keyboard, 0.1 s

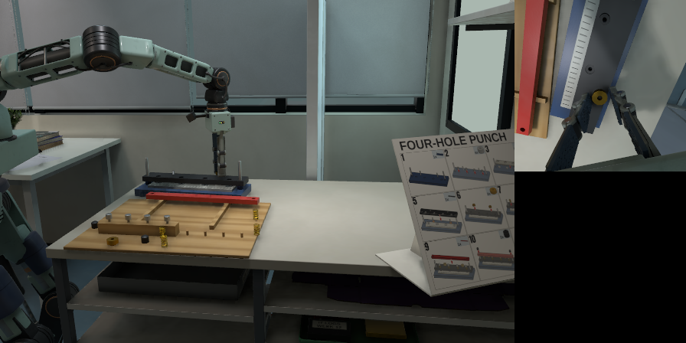R -127 357 1445, 0 100 0, -33 0 95, 35. Base. Camera 439, -1 25 97, 100 2 0

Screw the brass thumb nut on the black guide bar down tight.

> s1 q3
